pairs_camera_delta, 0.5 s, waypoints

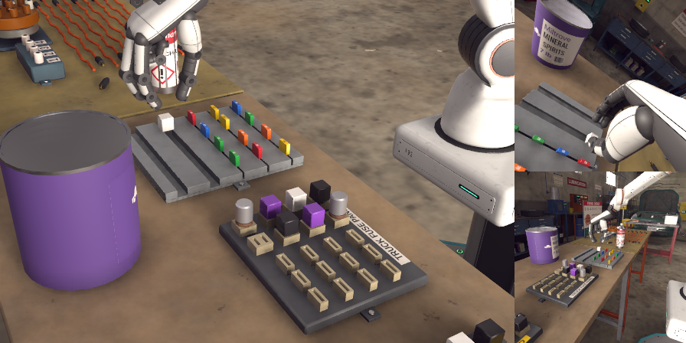R -156 -136 1093, -1 85 52, -89 23 -39, 30, tips 21 41 177, 33 92 178, 9 93 178, -14 57 94, -30 55 84. Base. Camera 532, 2 -85 -52

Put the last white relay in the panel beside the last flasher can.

position x=-7 y=+16 z=+28 rotation rx=+0.5 ry=+0.0 rz=+0.2 grip=-1 thumb thumb_x=+0 thumb_y=+0 thumb_z=+0 index index_x=+0 index_y=+0 index_z=+0 middle middle_x=+0 middle_y=+0 middle_z=+0 ring ring_x=+0 ring_y=+0 ring_z=+0 little little_x=+0 little_y=+0 little_z=+0 | base forward=+0 left=+0 turn_left=+0.0
